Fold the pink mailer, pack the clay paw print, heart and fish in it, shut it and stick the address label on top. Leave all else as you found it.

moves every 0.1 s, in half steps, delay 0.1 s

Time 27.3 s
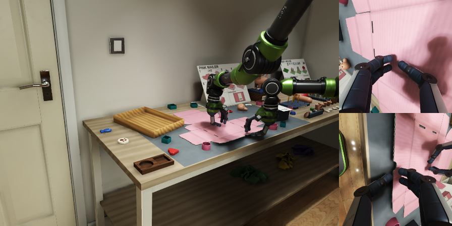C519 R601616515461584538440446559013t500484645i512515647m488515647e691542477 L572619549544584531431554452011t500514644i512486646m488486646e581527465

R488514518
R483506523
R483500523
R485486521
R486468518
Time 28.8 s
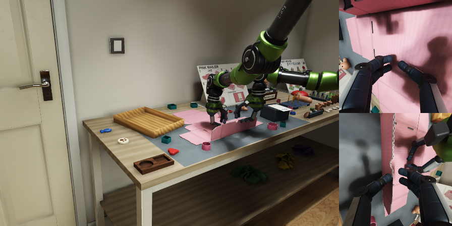C519 R591605533461584538440446559013t500484645i512515647m488515647e679542482 L572619549544584531431554453011t500514644i512486646m488486646e581527466

R518528591
R517534582
R508538562t500502500
R498532540t500501501
R496506499t500500501
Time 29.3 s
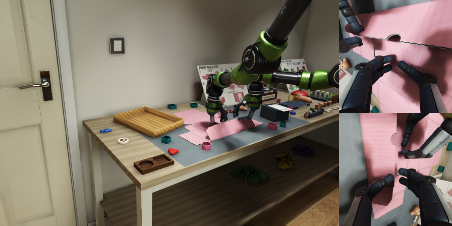C519 R594609548461584538440446559008t500489643i512515647m488515647e674541487 L572619550544584532431554453011t500514645i512486646m488486646e581527466

R495482466t500497502 Lt500530505
R488472439t500496502
R484474422t500495502
R481480412t500496502
R482482414t500497501
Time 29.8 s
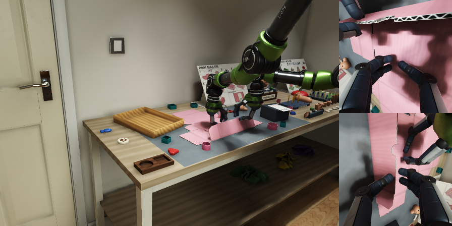C519 R592606540462584538440446559012t500486645i512515647m488515647e676542485 L572619550544584532431554453011t500514645i512486646m488486646e581527466

R494476423t500498501
R509470440
R513476462
R509486481t500501499
hold
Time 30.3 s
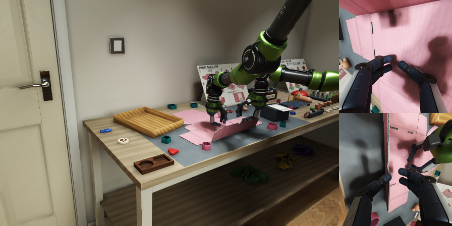C519 R592601527461584538440446559014t500483647i512515647m488515647e681542481 L572619550544584532431554453012t500514645i512486646m488486646e581527466

hold
hold
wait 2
R500500500
R499500498
hold
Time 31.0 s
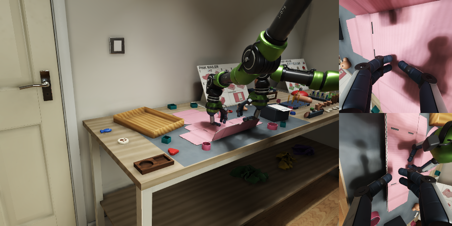C519 R593601526461584538440446559013t500484646i512515647m488515647e682542480 L572619550544584532431554453011t500514645i512486646m488486646e581527466

hold
hold
R540502510500472500500
R580502520500446500500
R615502530500424500500
R626500531500416500500
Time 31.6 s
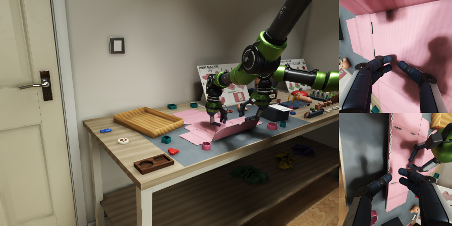C519 R597601527457584533434446551013t500484646i512515647m488515647e686542479 L572619550545584532431555453011t500514644i512486646m488486646e581527466

R628500531500414500500
R624506530499418498500
R596530527499440498500
R566558524501466498500
R537572523
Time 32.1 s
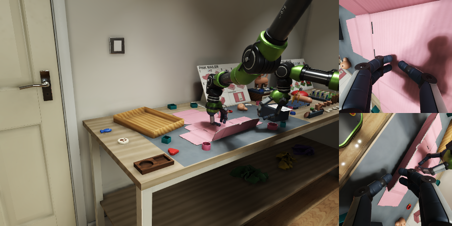C519 R621602532446584505417445510013t500484646i512515647m488515647e696542469 L572619550544584532431554453011t500514645i512486646m488486646e581527466

R520568528
R510548539
R503526551500496500500 Lt500531505
R491510562500482500500
R479504572500462500500
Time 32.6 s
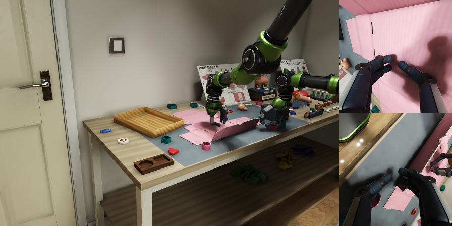C519 R626613539446584502416446504013t500484646i512515647m488515647e693542470 L572619550544584532431554453011t500514645i512486646m488486646e581527466

R462506574500442500500
R446510572499428498500
R431516561499418498500
R421518547501416498500
R419516530502416499500
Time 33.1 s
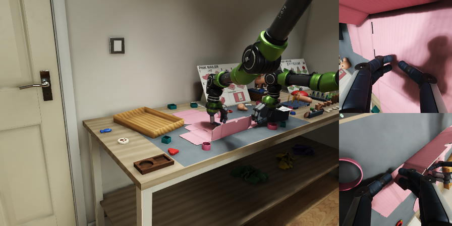C519 R619615552449584482421445473013t500484646i512515647m488514646e681542487 L572619550544584532431554453012t500515645i512486646m488486646e581527466

R419514513502420499500m500502501
R424510495500424500500
R433506482499428498500m500504501
R446502475500430500500
R455500470500434500500m500501500
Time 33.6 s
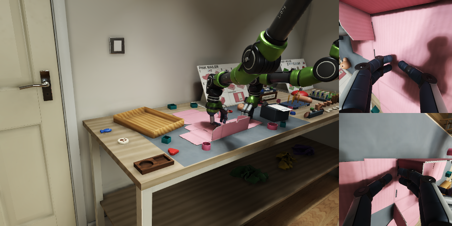C519 R605617554466584457447445435012t500484646i512513646m488514647e667537502 L572619550544584531431554453012t500514645i512486646m488486646e581527466

R465500468500438500500m500499500
R471500466500442500500i500502501
R479500466500450500500
R484500469500460500500i500503501 Lt500530505
R490502476500474500500
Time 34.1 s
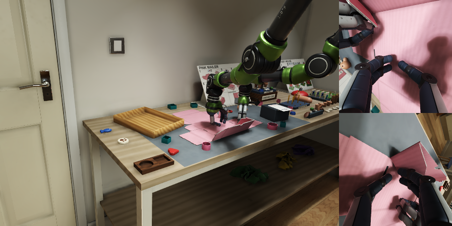C519 R598617548487584447479445419013t500484646i512513646m488515647e660534505 L572619550544584531431554453012t500514644i512486646m488486646e581527466

R497502488500490500500
R507502513500520500500i500504501
R520500536500552500500
R540500551500582500500
R553500554500594500500
